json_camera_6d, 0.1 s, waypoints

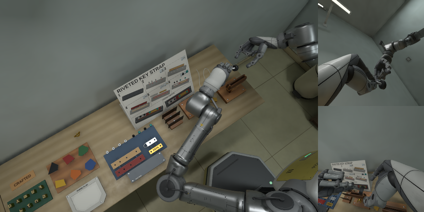R 375 -206 910, -56 71 42, -52 -70 49, 34, tips 13 15 134, 16 84 135, 6 47 80, -11 44 71. L 311 -164 893, 58 -49 65, -22 68 70, 0, tips 16 -37 134, 18 -56 136, 7 -48 68, -11 -46 61. Base. Camera 1135, 0 -36 -93
{"right": {"position": [0.375, -0.206, 0.910], "rotation": [-0.649, -0.058, -0.759, -0.515, -0.700, 0.494], "gripper": 0.034, "thumb": [0.013, 0.015, 0.134], "index": [0.016, 0.084, 0.135], "middle": [0.006, 0.047, 0.080], "ring": [-0.011, 0.044, 0.071]}, "left": {"position": [0.311, -0.164, 0.893], "rotation": [0.783, 0.551, -0.289, -0.216, 0.676, 0.704], "gripper": 0.000, "thumb": [0.016, -0.037, 0.134], "index": [0.018, -0.056, 0.136], "middle": [0.007, -0.048, 0.068], "ring": [-0.011, -0.046, 0.061]}, "base": [0.000, 0.000, 0.000]}

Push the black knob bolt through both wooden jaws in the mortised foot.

{"right": {"position": [0.363, -0.194, 0.913], "rotation": [-0.632, -0.076, -0.771, -0.521, -0.695, 0.496], "gripper": 0.030, "thumb": [0.013, 0.017, 0.134], "index": [0.016, 0.079, 0.135], "middle": [0.006, 0.047, 0.080], "ring": [-0.011, 0.044, 0.071]}, "left": {"position": [0.311, -0.164, 0.894], "rotation": [0.784, 0.550, -0.288, -0.218, 0.678, 0.702], "gripper": 0.000, "thumb": [0.019, -0.046, 0.132], "index": [0.018, -0.052, 0.134], "middle": [0.007, -0.048, 0.068], "ring": [-0.011, -0.045, 0.062]}, "base": [0.000, -0.001, 0.000]}
